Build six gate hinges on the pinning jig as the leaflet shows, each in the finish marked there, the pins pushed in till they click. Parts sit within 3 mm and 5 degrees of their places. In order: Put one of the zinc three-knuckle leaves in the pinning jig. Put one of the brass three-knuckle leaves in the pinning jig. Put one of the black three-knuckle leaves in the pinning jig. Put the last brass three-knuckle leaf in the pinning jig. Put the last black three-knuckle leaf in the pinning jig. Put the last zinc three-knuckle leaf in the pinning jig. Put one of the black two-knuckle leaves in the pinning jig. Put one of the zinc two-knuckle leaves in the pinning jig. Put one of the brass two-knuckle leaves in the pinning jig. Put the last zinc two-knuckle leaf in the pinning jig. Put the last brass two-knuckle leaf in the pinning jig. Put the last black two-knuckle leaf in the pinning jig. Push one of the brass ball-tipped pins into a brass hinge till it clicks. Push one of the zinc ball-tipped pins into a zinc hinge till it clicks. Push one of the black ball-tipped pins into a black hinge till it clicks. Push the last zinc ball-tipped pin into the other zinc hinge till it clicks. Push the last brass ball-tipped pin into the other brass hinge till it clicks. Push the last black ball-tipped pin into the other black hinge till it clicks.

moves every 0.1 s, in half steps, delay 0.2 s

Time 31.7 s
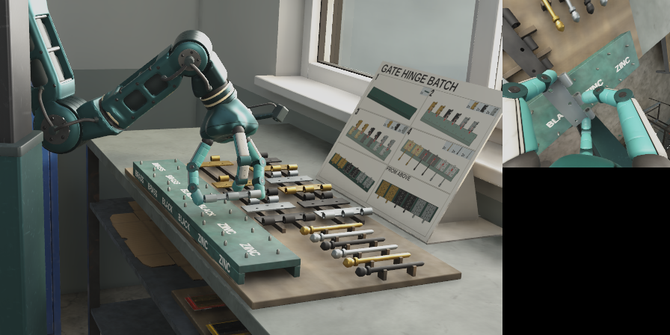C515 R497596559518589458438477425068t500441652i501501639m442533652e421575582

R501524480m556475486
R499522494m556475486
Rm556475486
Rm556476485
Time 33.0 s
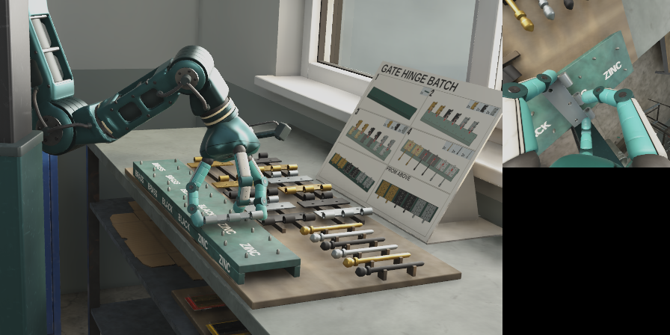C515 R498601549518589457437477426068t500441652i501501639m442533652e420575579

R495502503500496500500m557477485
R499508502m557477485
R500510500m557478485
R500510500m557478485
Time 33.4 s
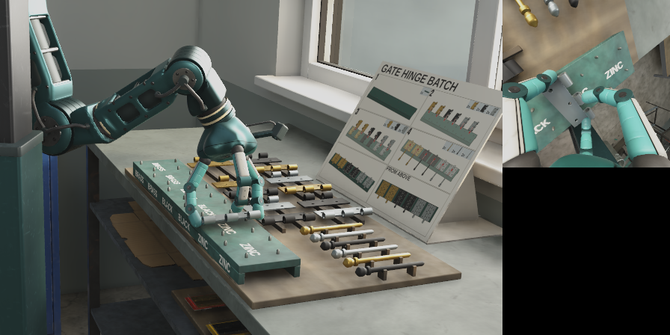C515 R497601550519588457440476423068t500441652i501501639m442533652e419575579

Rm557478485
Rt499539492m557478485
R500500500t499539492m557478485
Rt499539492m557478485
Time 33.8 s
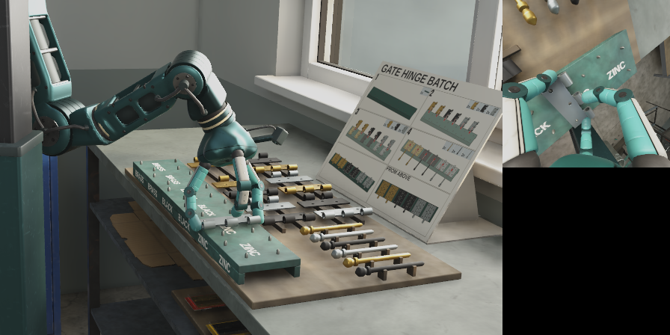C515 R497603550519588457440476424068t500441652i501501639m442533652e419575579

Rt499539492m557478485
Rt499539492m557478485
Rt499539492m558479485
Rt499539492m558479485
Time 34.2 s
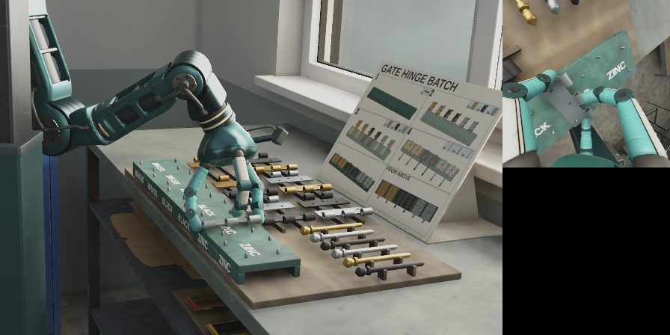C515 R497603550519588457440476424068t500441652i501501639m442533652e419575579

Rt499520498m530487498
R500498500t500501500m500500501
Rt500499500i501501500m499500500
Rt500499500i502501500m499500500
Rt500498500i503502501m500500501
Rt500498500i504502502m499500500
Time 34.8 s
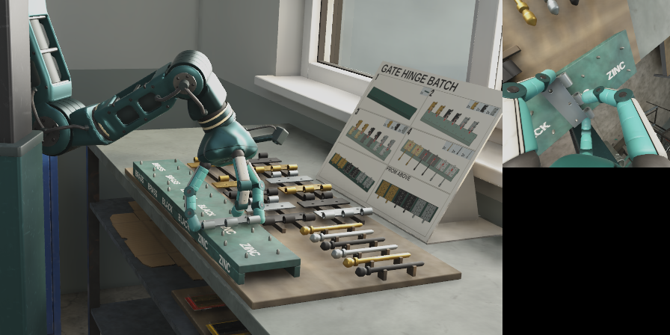C515 R497603549519588457440476424072t500439652i502501639m439535652e419575579

R499492502t500493500i518510508m494503500
R500482500t500487500i532518511m490506500
R500470503i537522510m490506500
R501462508t500496500i533519505m496502500
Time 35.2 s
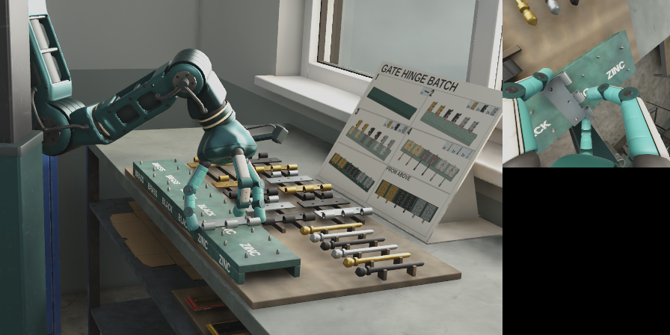C515 R497602550519588457440476424087t500433652i513507644m435537652e419575579

R504468521t500502500i526515502m501499500
R508482538t500504500i517510500m503498500
R512496561502500501500t500504500m503498500
R518500583t500503500m503498500
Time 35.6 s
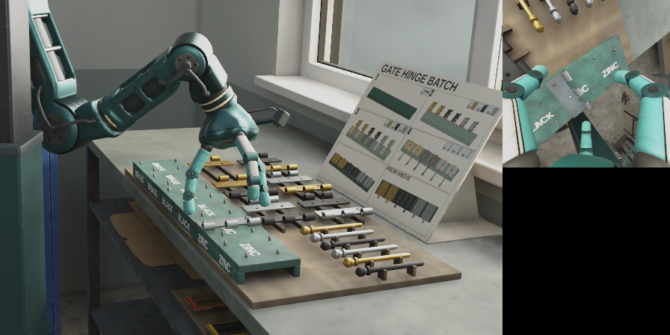C515 R498595552519588457440476424126t500427652i553530653m430541653e422574579

R521502599502502501500i502501500m504498500
R522504607m504498500
R520504609503500500500m504498500
R520504609503500500500m503498500
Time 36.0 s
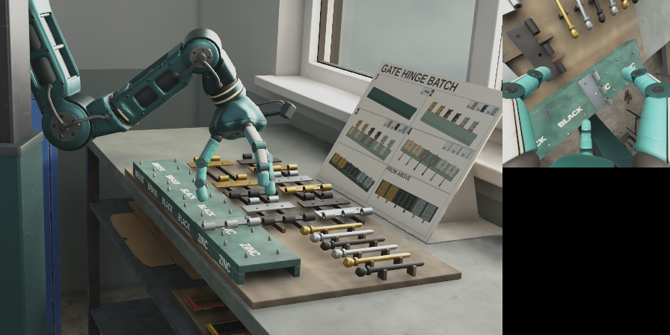C515 R502596573518589458440476424125t500431652i559534652m435537653e424574586

R522502607503500500500m503498500
R523502608504502501500m503498500
R523504608
R522504610
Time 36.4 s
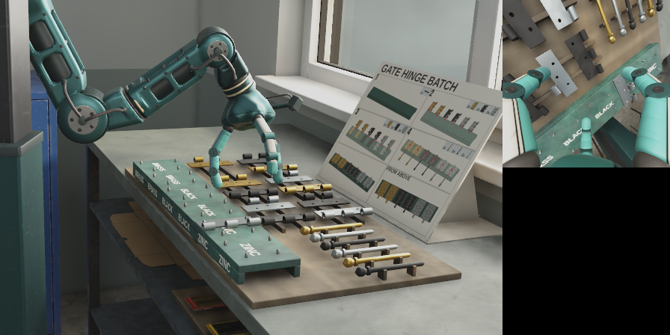C515 R506596592518589459439477424122t500431652i559534652m439535653e427573593

R522502610503500500500
R522502610
R522502607503500500500
R520504609503500500500
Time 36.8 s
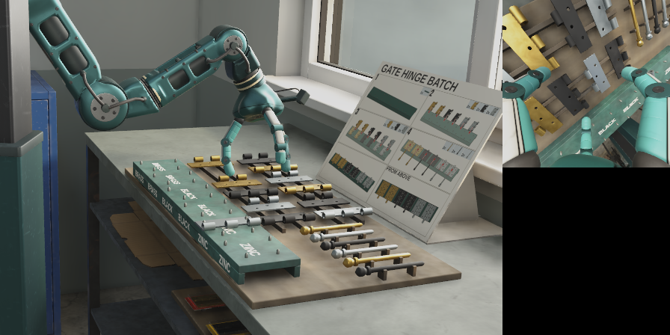C515 R511597617517590460439478424121t500431652i559534652m440535653e434567605

R520502609
R522502610503500500500
R521502604503500500500
R519502595504500501500
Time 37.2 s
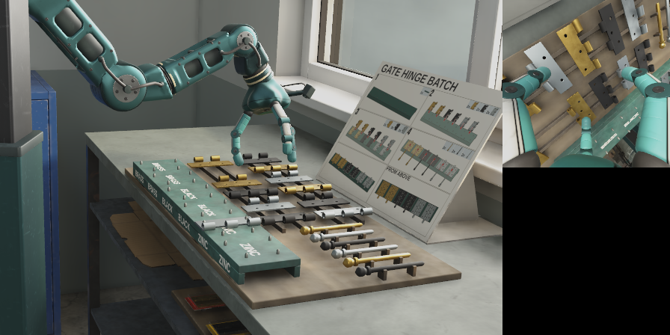C515 R515598637516590461438478424121t500431652i559534652m440535653e439562613

R514502575
R510500552
R506500528
hold
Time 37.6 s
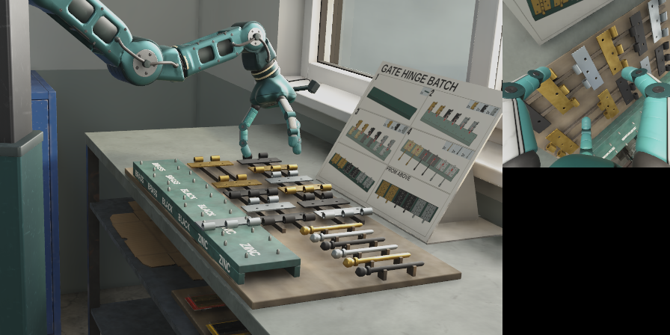C515 R518598655515591462438478424121t500431652i559534652m440535653e445551625

hold
hold
hold
R500500500
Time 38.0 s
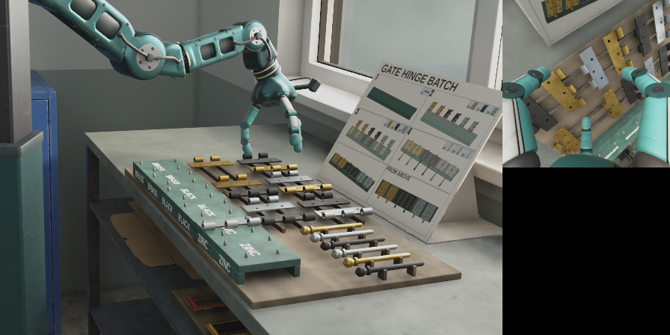C515 R519598657516591462438479424121t500431652i559534652m440535653e446549627

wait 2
R499508502497500497500
R500516503494500498500
R500526503493500497500
R500530503491500495500
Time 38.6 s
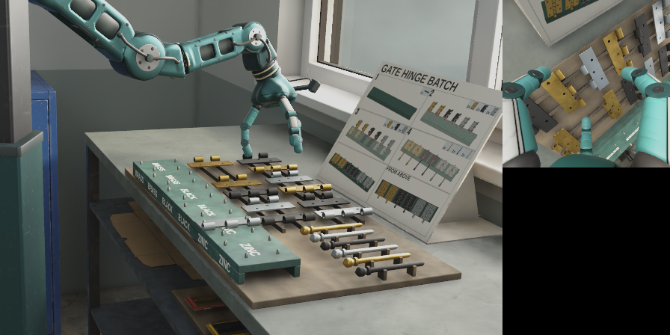C515 R518600657516590461438478424121t500431652i559534652m440535653e445549628

R497536503
R499534502
R500528500
R501522498
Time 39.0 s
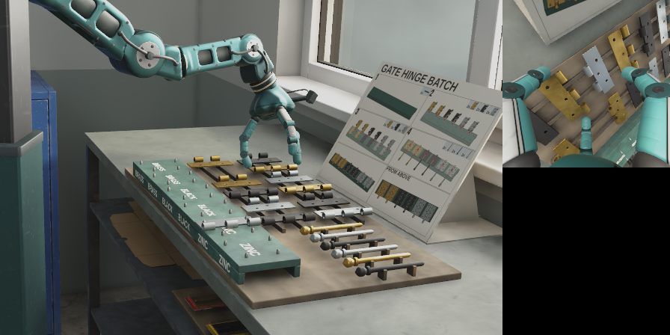C515 R518606658518588457438476425121t500431652i559534652m440535653e445548629

R501512498
hold
R500506500
hold
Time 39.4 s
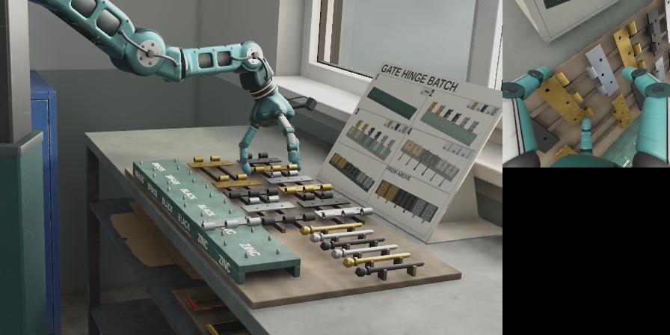C515 R519609657518589457438476425121t500431652i559534652m440535652e445547629

hold
Rt500505500i495497500m505497500
Rt500510500i490494500m510494500
Rt500510500i490494500m511494500
Rt500496500i489494500m501499501
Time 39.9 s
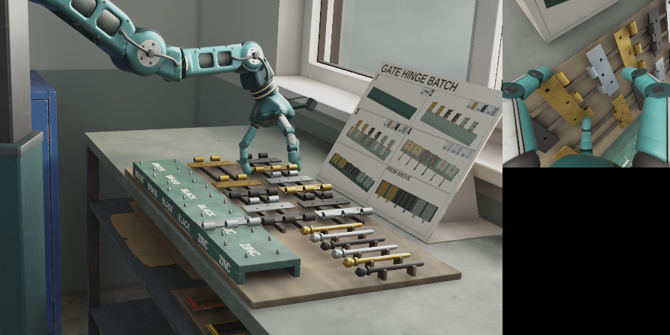C515 R518609657517589457438476425117t500434652i557533652m441534652e445547629

Ri489494500
Ri490494500
Ri490494500
Rt500511501i493496499m510494501
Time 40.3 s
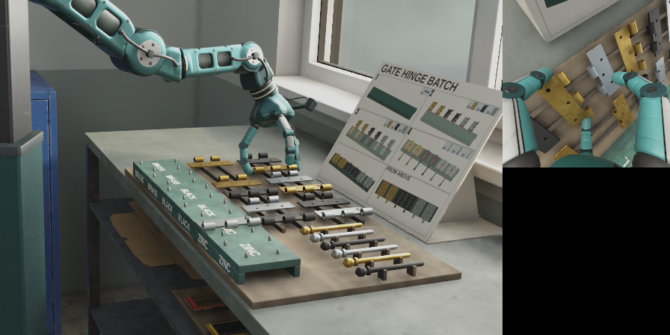C515 R519609658518589457438476425107t500433652i545526652m442533652e445547629

Rt500526500i479488494m528484499
Rt500537496i467481485m545474491
Rt500538494i469482484m550471488
Rt500542492i478488488m553470484
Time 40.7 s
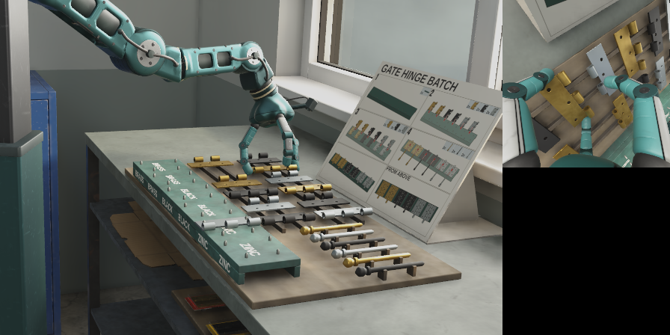C515 R518609658518589457438476425088t500437653i526515649m444532652e445547629

Rt500543491i493496498m552470484
Ri500500503
hold
R500498497
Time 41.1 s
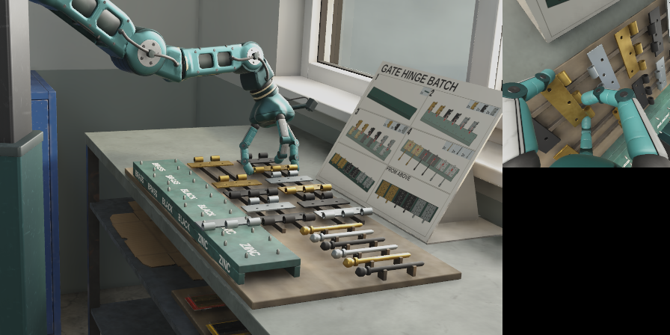C515 R519609658518589457438476425068t500439652i501500637m444532652e445547629

R500486497i500500499
R500464500
R500442500
R490436497i500500501m553471484
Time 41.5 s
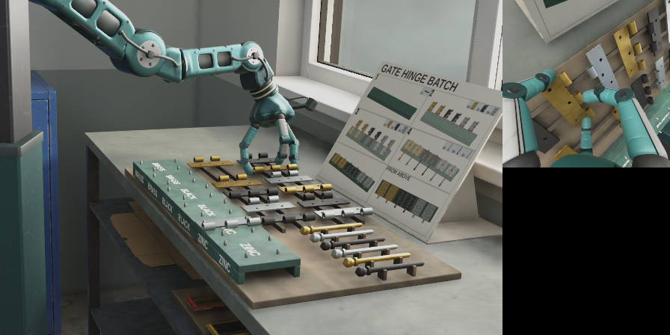C515 R519608657518588457438476425069t500439652i502501639m444532652e445548629

R475446493m553471484
R456466488m553471484
R438484481m553471484
R419496476i500500499m554471484
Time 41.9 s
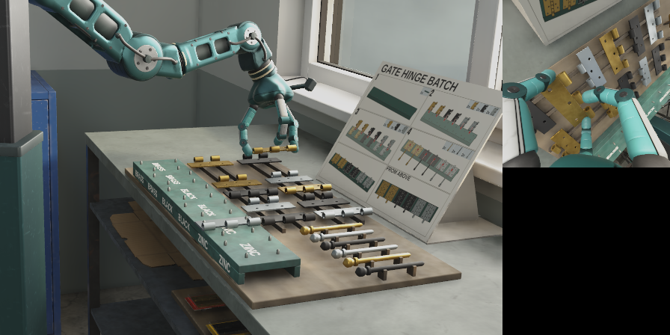C515 R517597657518589457438477425069t500439652i502501639m444532652e443550628

R402498472m554472484
R391500469m554472484
R387500465m554472484
R387500465i500500501m554472484
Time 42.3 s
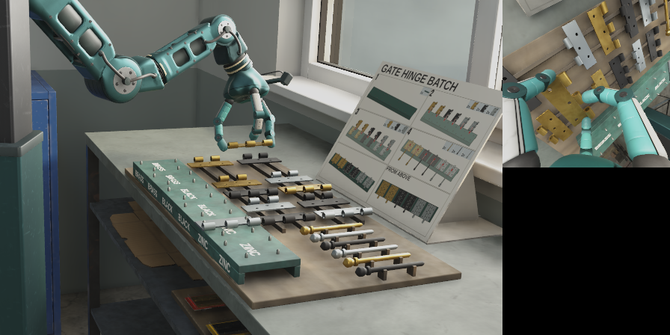C515 R499595651519589458438477425068t500439652i502501639m444532652e428565621

R388500467m554472484
R394502469m554472484
R400502471m554473484
R416504473i500500499m554473484
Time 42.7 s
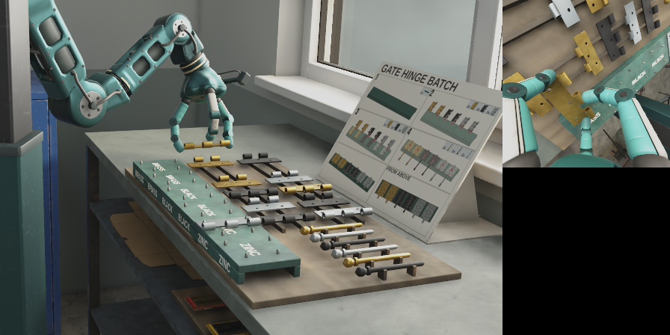C515 R479595645519589458438477425069t500439652i502501639m444532652e417572615

R435512481499502502500m554473484
R458520489m554473484
R478526495499502502500m555473484
R494524498i500500501m555473484
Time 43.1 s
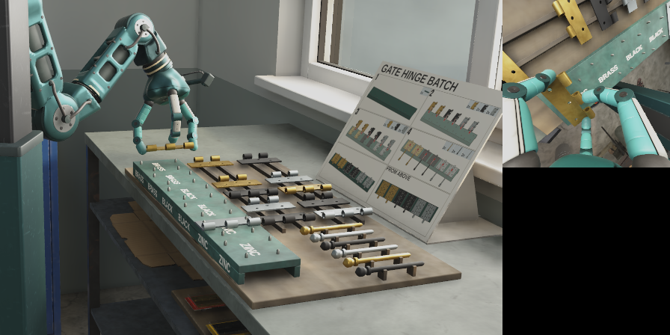C515 R461596640519588457438477425068t500439652i502501639m444532652e406577607

Rm555474484
Rm555474484
Rm555474484
Ri500500499m555474484
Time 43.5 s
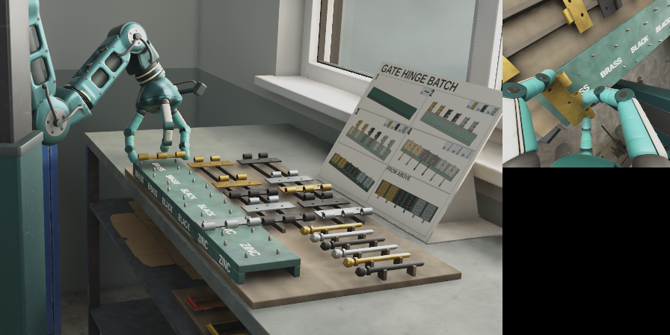C515 R458600639518588457437476426069t500439652i502501639m444532652e404578604

Rm555474484
Rm555474484
Rm555475484
Ri500500501m555475484
R499500502m556475484
R499502502500496500500m556475484
R500506503m556475484
R502506501i500500499m556475484
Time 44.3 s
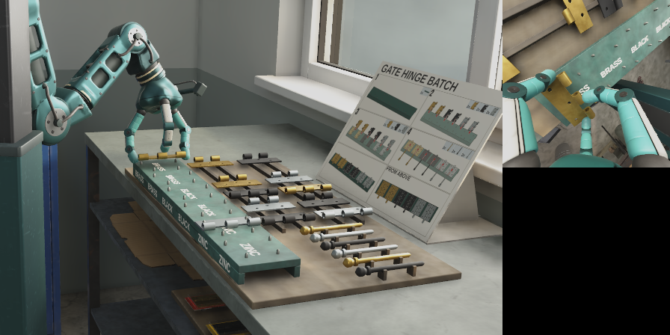C515 R458600639518588457437476426069t500439652i502501639m444532652e404578605

R500508500m556476484
R498512499m556476484
R498512499m556476484
R500506500i500500501m556476484
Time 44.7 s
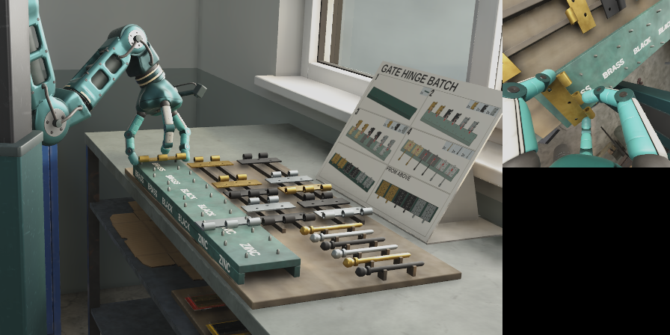C515 R458602639519588457439476425068t500439652i502501639m444532652e403578604

Rm556476484
Rm556476484
Rm556476484
Ri500500499m557477484
Rm557477484
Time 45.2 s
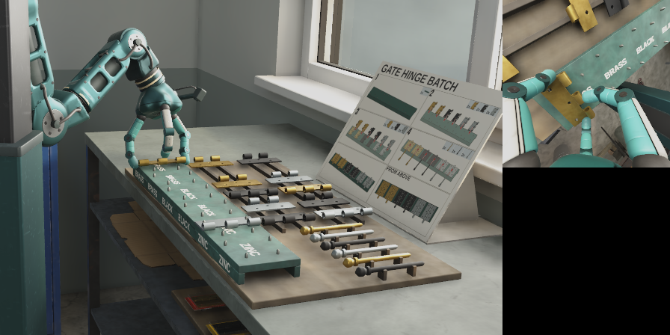C515 R459603639519588457439476425068t500439652i502501639m444532652e403578603

Rm557477484
Rm557477484
Rt499521499m530486498
Rt500499500m500500501
R500498500i501500500m499500500
Rt500499500i502501501m499500500
Rt500499500i502501501m499500500
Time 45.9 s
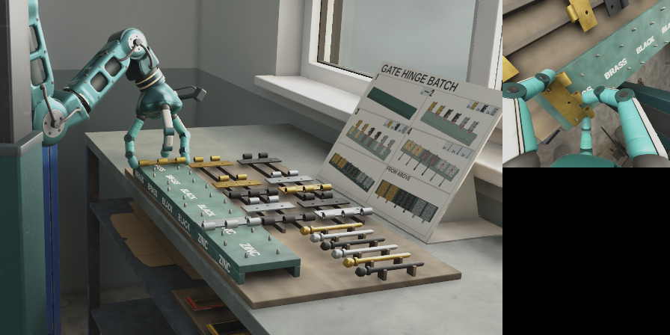C515 R459603639519588457439476425070t500438652i502501639m443533652e403578603

Rt500498500i504502502m499501500
R500492500t500493500i519511508m494503500
R500480500t500486500i533519512m489506500
R504470498t500489500i538522510
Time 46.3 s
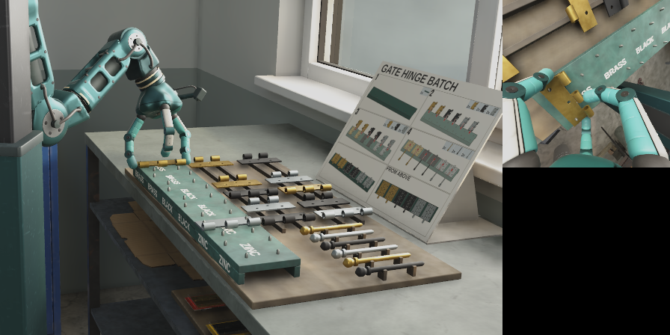C515 R459603639519588457439476425075t500436652i504502639m440534652e403578603

R509462495t500497500i533519505m496502500
R521468486t500504500i526515501m502499500
R537484476502500501500t500506500i516509500m504498500
R559498462t500505500m504498500
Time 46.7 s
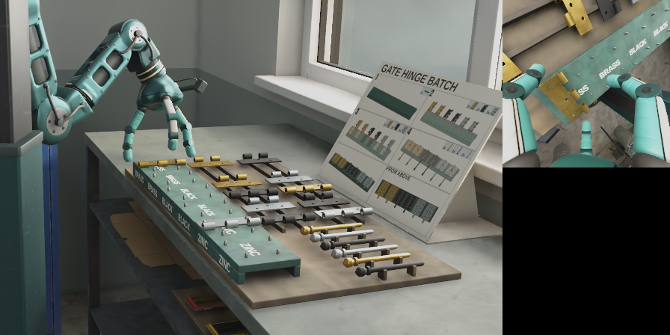C515 R460596639519588457439477425124t500424652i547527653m430540652e406577606

R579504450502500501500t500504500m503498500
R592504440504500501500i502501500m503498500
R597506437504502501500m504498500
R597506437504502501500m504498500
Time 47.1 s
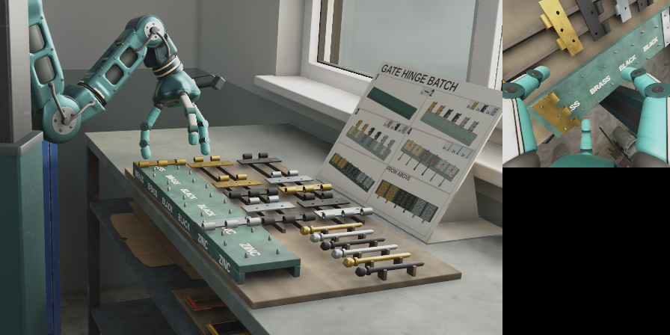C515 R473596631517589458439477424124t500431652i558534652m435537652e412576604

R597506437503500500500m503498500
R595504440503500500500
R588504445503500500500
R570504454503500500500
